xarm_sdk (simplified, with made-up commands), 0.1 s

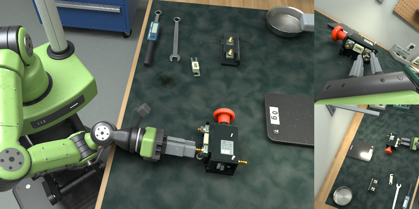R 479 250 953, 71 70 -8, 58 -52 63, 24. Camera 739 -54 1672, -47 36 -80, 60 80 0
arm.set_servo_cartesian([478.8, 250.2, 953.0, 97.1, -50.2, 129.0])
arm.set_gripper_position(215)

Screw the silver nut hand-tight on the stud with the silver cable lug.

arm.set_servo_cartesian([478.8, 250.3, 953.4, 95.2, -19.9, 132.6])
